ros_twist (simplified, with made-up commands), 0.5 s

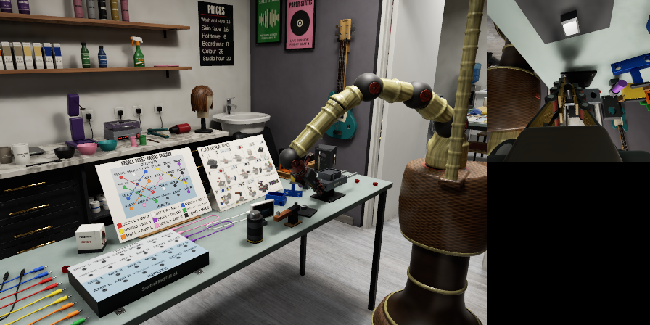R 455 375 78, -8 -75 -66, 99 -11 0, 13. Base. Camera -264 1743 629, 62 -74 -27, -77 -64 -1

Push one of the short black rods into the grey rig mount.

twist: {linear: {x: 0.001, y: 0.007, z: 0.003}, angular: {x: 0.00, y: 0.00, z: -0.01}}
gripper: {position: 0.031}
cmd_vel: {linear: {x: 0.000, y: 0.000}, angular: {z: 0.000}}
